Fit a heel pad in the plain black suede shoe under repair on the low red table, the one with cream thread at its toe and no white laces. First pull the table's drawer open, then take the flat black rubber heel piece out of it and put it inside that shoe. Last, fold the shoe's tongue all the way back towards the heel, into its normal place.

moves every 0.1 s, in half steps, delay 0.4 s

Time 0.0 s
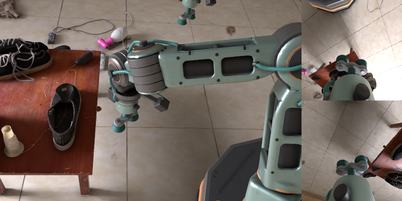C549 R543664486500600499433499426040e613599445 L497664376500600500434499425040e569588359

hold
L499506504504498501500
L498516513508496503500
L496528522516492505500
L494542532525488506500
L491552536530484507500
L491554540531482505500
L493556544534482505500
L491558546534482505500
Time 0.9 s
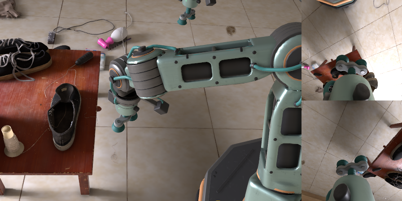C549 R543664486500600499433499426040e613599445 L497669380497600509437505422040e568588359

L490560545533482502500
L491560543533480502500
L491558543533480499500
L491558546533480499500
L491558543532478496500e440534518
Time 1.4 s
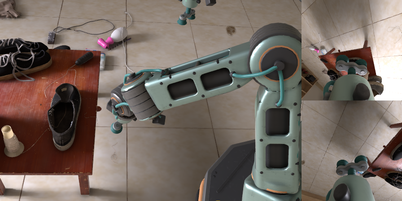C549 R543664486500600499433499426040e613599445 L494685391489593536450526418040e560589360

L491556543532478496500
L491554540532478496500
L492552539531476495500
L493550537530476492500
L491546536529476491500
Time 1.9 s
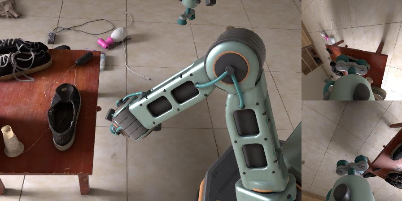C549 R543664486500600499433499426040e613599445 L492701403482579559466551421040e545596363

L493546534527476493500
L493546534527474493500
L493544534526472492500
L493544534525472493500
L494548535524470495500
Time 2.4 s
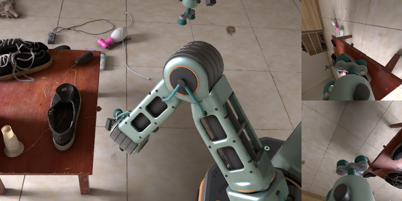C549 R543664486500600499433499426040e613599445 L489714414472562573486573433040e529609367

L493552537521468498500
L493552537522468501500
L495550538520468502500
L495546538518468503500
L493542537516466505500
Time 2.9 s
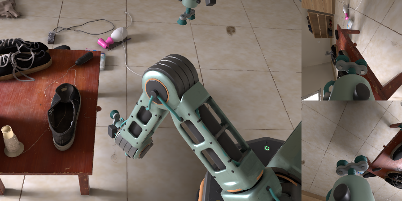C549 R543664486500600499433499426040e613599445 L487727423455547576507587451040e520624373

L493540534516466505500
L490538530515464506500
L490538527512464507500
L490536525512464507500
L494532522512464507500
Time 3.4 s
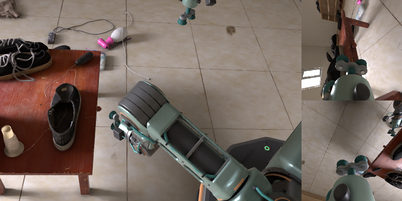C549 R543664486500600499433499426040e613599445 L486740433433533566517594470040e508645373

L496532522511464508500
L496532522509466511500
L498530520506466512500
L499524519506466512500
L499522519505466514500
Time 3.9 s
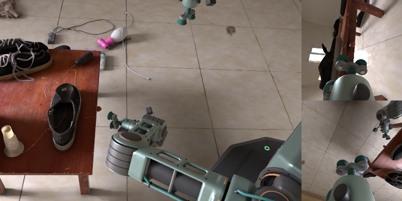C549 R543664486500600499433499426040e613599445 L484750441413522543519598488040e500683365

L500518517504468515500
L502516514502470514500
L503510510501474513500
L504506508502482511500
L504502505503490507500
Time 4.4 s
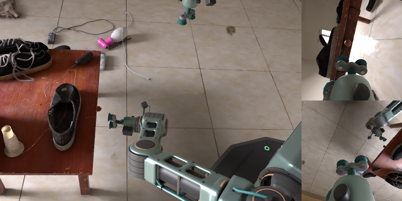C549 R543664486500600499433499426040e613599445 L482757445401510513509600498040e514704374

hold
L500498503500500500500
hold
hold
L490498500
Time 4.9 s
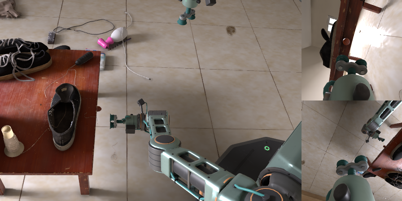C549 R543664486500600499433499426040e613599445 L482760447400500495500600500040e529711384

L476496500
L457496498
L441496496500500500460
L439496495
L448498497500500500500
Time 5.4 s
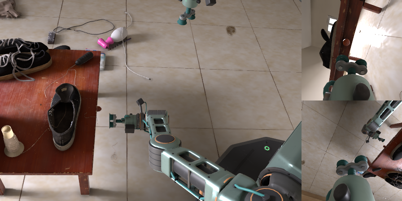C549 R543664486500600499433499426040e613599445 L481759447400500495500600500040e529711384

L461500499
L471500499
L484500498
hold
L493500500
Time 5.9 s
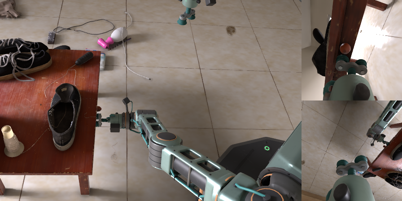C549 R543664486500600499433499426040e613599445 L466758447400500494500600500000e529709385

hold
R500500500
L504500501
L523500502
L549500504
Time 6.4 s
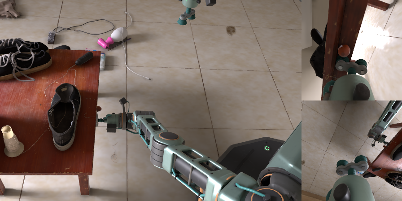C549 R543664486500600499433499426040e613599445 L464758446400498495498600500000e530710386

L572498506
L585498505
L591498507
L591498507
L594498507
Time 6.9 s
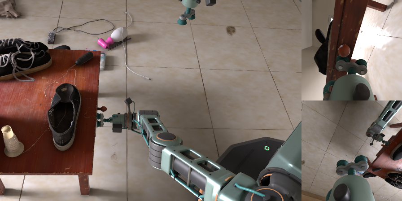C549 R543664486500600499433499426040e613599445 L472759447400498495498600500000e529709385

L589498507
L587498506e531520508
L570498506e529516508
L546498504e509508501
L529498504501498496530e491496496
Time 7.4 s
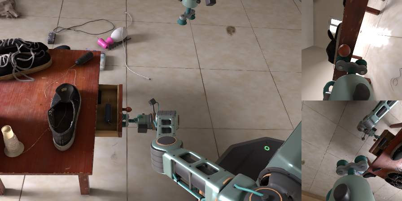C549 R543664486500600499433499426040e613599445 L497759448400498495498600499000e531713384

L516498502e486494495
hold
hold
L500502500
hold
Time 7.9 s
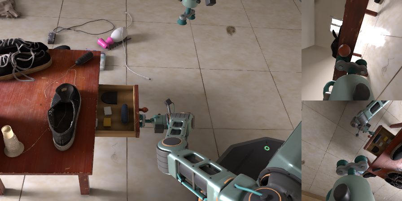C549 R543664486500600499433499426040e613599445 L511759449400498494498600500000e536715385

hold
L500498500501502498500
L507496500501508496500
L517492500503514492500
L526486502501522488500
L530482502498530486500
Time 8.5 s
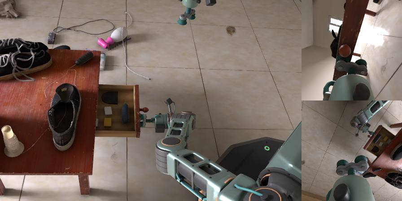C549 R543664486500600499433499426040e613599445 L511758449400500494500600500040e535715385

L529482504498534486500
L528482503496534485500
L523480502492534487500
L520482502491536489500
L518482503491536491500
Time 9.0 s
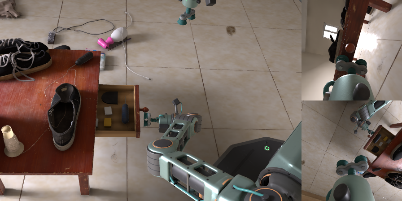C549 R543664486500600499433499426040e613599445 L516756449401509511509600499040e526713381

L516482502490536493500
L513482502488536493500
L510482503486536495500
L506482502486536499500
L505482504483536503500
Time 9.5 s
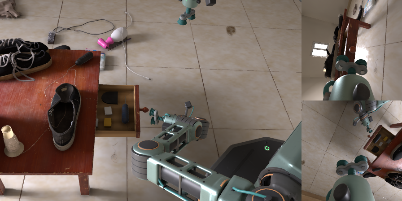C549 R543664486500600499433499426040e613599445 L523751450412522541518598488040e515705374

L502484504482534504500
L499482504483534507500
L498482503481532509500
L496484505480530510500e496418509
L495486504481528513500e505418514
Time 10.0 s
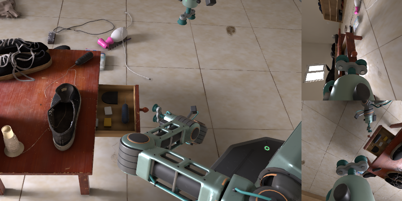C549 R543664486500600499433499426040e613599445 L526746450430531565513594469040e506691371

L492484504480528518500e514414518
L489484505480526520500e521418518
L488486503479524522500e526426519
L486486505479524522500e527434517
L484486505479524522500e528436513
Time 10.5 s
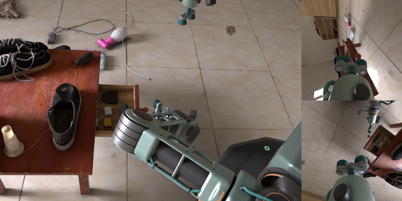C549 R543664486500600499433499426040e613599445 L525742451448537577492587452040e505668374

L481486506479522522500
L480486508478522521500
L480488508475520514500
L477488508474520506500
L474488508475520494500
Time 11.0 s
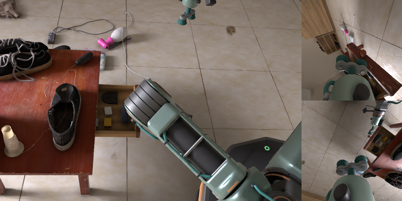C549 R543664486500600499433499426040e613599445 L521738452459543580463573442040e512648379

L474488508473522486500
L475488511474524488500
L473488510474526496500
L473490510472526502500
L471490513474526506500
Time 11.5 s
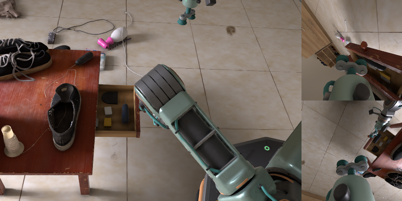C549 R543664486500600499433499426040e613599445 L515735455470557576445555437040e516636378

L469492512474526508500
L471492513473528510500
L469492515473528510500
L468492516476526510500
L467494515475526511500
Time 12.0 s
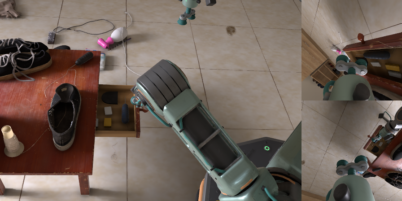C549 R543664486500600499433499426040e613599445 L507732458488576564431540439040e517630375

L468496516475526511500
L466496520473528510500
L466498520474528508500
L466498520476526510500
L465498521475526511500
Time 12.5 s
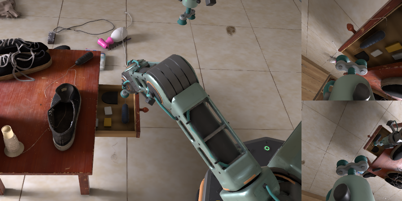C549 R543664486500600499433499426040e613599445 L499730462495589546414520452040e523631382

L468498524476526512500
L472500522480526510500
L477500518484520508500
L483500513490514507500
hold
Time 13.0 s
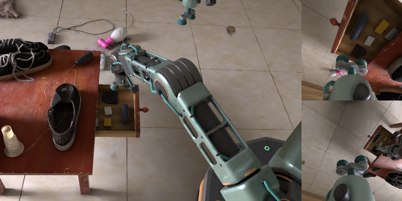C549 R543664486500600499433499426040e613599445 L489729467495597524404502473040e528643392

hold
L500498500500500500500
hold
hold
hold
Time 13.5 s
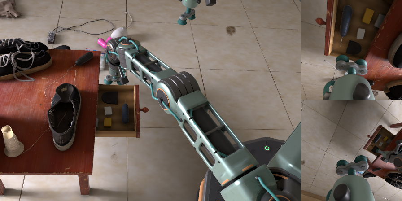C549 R543664486500600499433499426040e613599445 L484728471492599513401493490040e531658397

R500508500e500508500 L499508502e500510500
R500522500e500522500 L499522502e500524500
R500528500e500528500 L502530501e500528500
R500520500e500522500 L500522500e500520500
Re500510500 L500506500
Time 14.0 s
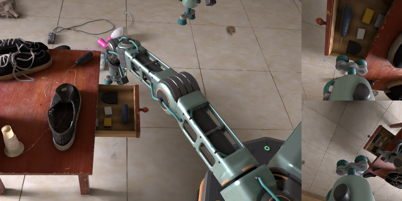C549 R543664486500600499433499426040e613599445 L484728471492599513401493490040e531658397

hold
hold
hold
L501522498
L501544498
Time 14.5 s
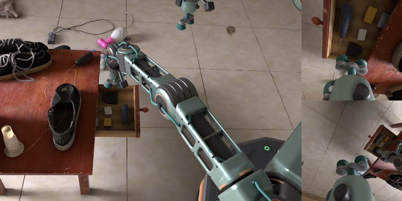C549 R543669486500600499433499426040e613604445 L484733472492599513401493490040e531664397

L501568498498500499500
L500574500498500499460
L503570500
L500552500
L499534502
L500528500
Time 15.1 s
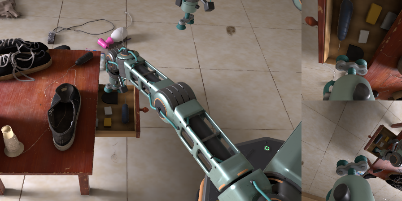C549 R543669486500600499433499426040e613604445 L484742471492599512401493490040e530670397

L500514500
hold
hold
hold
L500482500
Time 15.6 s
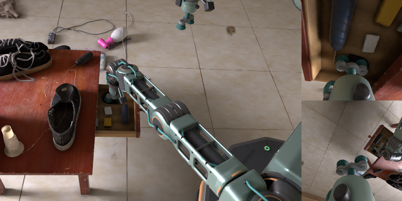C549 R543669486500600499433499426040e613604445 L485755471493599512401494490000e531688397

L500460500
L500432500501498498500
L500418500502492497500
L498418499504480495500
L495434494503470492500
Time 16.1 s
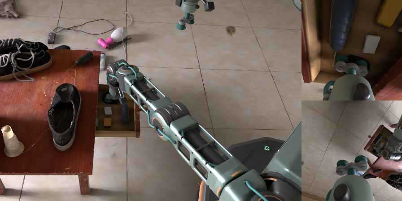C549 R543669486500600499433499426040e613604445 L485754471492599511401493490000e531686397

L486446482504466491500
L476452472504466491500
L467454464507466490500
L463458459507466490500
L461456455506466492500
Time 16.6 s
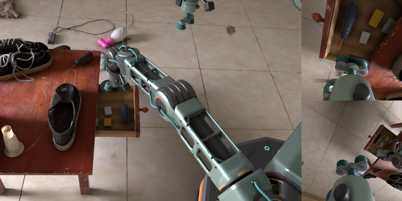C549 R543669486500600499433499426040e613604445 L484735471493599512403496476000e530665397

L461458455506466492500
L462460457506466492500
L462464457506466492500
L463470459506466492500
L465474460506466492500
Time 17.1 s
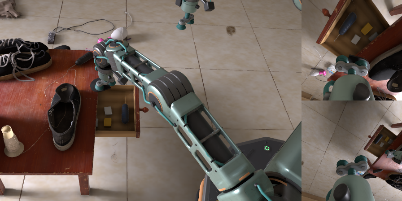C549 R543669486500600499433499426040e613604445 L475723461496599514416504446000e524650389

L467482461506466492500
L469486465509466491500
L469492465507466493500
L470494466506466492500
L470494466506466492500
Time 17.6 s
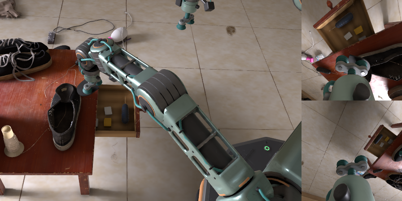C549 R543669486500600499433499426040e613604446 L465714449498599517439512422000e517642380

L470496466507466493500
L470496466506466495500
L469494465506464495500
L472496467506466495500
L474496471506470495500
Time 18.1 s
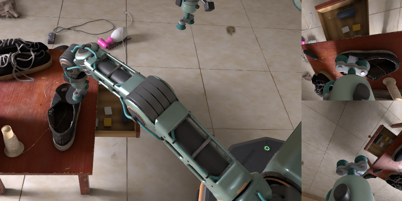C549 R543669486500600499433499426040e613604446 L457712439500598521469520407000e511640372

L481498479504478495500
L486498485502484497500
L493498493502492501500
hold
hold
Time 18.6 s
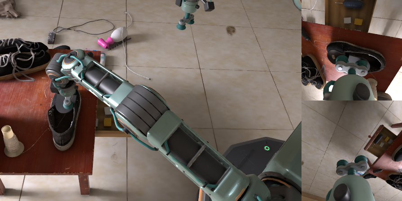C549 R543669486500600499433499426040e613604445 L449711430499597525500525403000e506639364

hold
L496518499503498502500
L492538497504496501500
L492552497504496501500
L493554500503496502500
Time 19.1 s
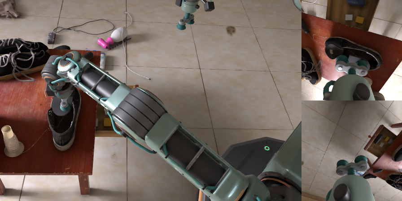C549 R543669486500600499433499426040e613604445 L448711428498597526507526404000e505640362

L499554502500498503500
L502550504496500502500
L503542507493500503500
L500538507492498501500
L500534507492500501500
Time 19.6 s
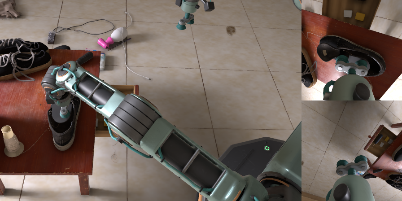C549 R543669486500600499433499426040e613604445 L446721428498596527510527404000e503645362

L500530507492500501500
L500526507492500501500
L498522506491500499530
L499514504
L500508503499500502500
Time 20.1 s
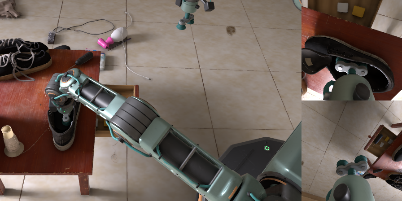C549 R543669486500600499433499426040e613604445 L447732429498598520510520403000e504654369

hold
hold
hold
L497478498
L495456496
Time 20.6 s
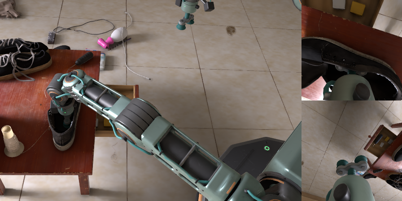C549 R543669486500600499433499426040e613604445 L447737431499599513510513401040e506662374

L495432494
L492422494500500503500
L491422506505498514500
L490432520510496524500
L490444530509496531500e513454492
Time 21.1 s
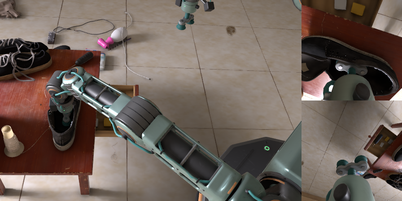C549 R543669486500600499433499426040e613604445 L446732430499599514510514402040e506658374

L490458537510494534500e514466501
L493476547510490534500
L494488555508488533500
L495496561507488535500
L495498561507488535500
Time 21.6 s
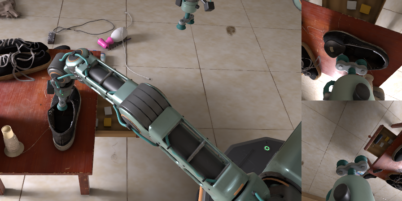C549 R543668486500600499433499426040e613604445 L444714433483597519510521403040e509644371

L494498560507486535500
L493500561507486535500
L493502561507488535500
L494502560507488535500
L496500546506490529500
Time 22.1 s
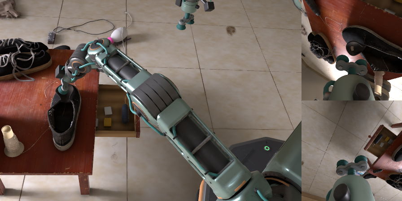C549 R543669486500600499433499426040e613604446 L442710448451584523511532406040e516644379

L495502534504490522500
L492502529504492518500e527598524
L499506532504494518500e515580513
L501524526503496517500
L503556520503498512500
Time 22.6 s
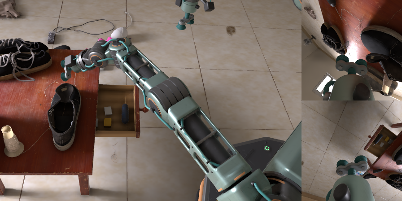C549 R543669486500600499433499426040e613604446 L440710463427565521511541409040e526662394

L500562507503498507500e500538493
L500548500e503514500
L500524497e502504501
L500508497e502502501
hold
